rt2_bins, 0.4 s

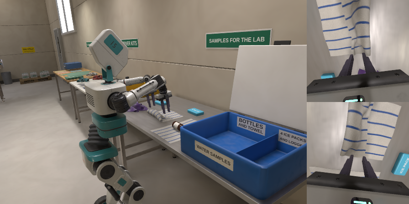R 561 55 81, 12 0 -99, 99 1 12, 36. L 559 288 81, 13 0 -99, -99 -1 -13, 36. Base. Camera -414 -1424 687, 48 83 -28, 85 -52 -7

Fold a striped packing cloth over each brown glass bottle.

0 126 125 150 128 131 128 183 127 127 150 128 130 128 184 128 128 128
